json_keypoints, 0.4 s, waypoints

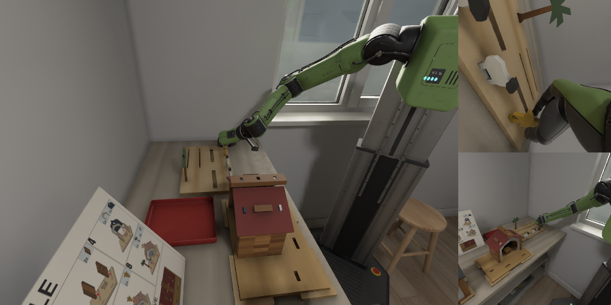R 257 -652 73, -52 -48 -71, 67 -74 1, 13, tips 15 26 124, 15 66 126, 6 43 74, -10 40 66. Base. Camera 973 -150 536, -72 -48 -50, -57 82 4
{"arm": {"points": [319.4, -595.2, 157.8, 245.8, -639.9, 72.6, 268.0, -664.7, 72.9], "thumb": [15.1, 26.5, 124.5], "index": [15.5, 66.2, 125.6], "middle": [6.2, 43.3, 74.2], "ring": [-9.9, 40.1, 66.0]}, "base": [0.0, 0.0, 0.000]}

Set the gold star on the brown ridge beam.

{"arm": {"points": [319.1, -595.2, 157.5, 248.4, -643.0, 72.2, 264.9, -661.3, 72.4], "thumb": [15.0, 32.0, 124.5], "index": [15.5, 60.3, 125.7], "middle": [6.3, 43.4, 73.8], "ring": [-9.9, 40.1, 66.1]}}
